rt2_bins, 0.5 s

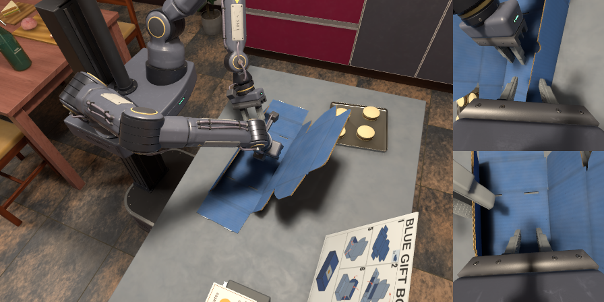R 551 25 868, 0 43 -90, 100 1 0, 32. L 478 78 917, 46 -31 -83, -89 -9 -45, 45. Base. Camera 830 -576 1759, -37 48 -79, 86 50 -10

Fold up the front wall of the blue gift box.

0 128 128 128 128 128 128 185 134 133 129 120 128 126 150 128 128 128
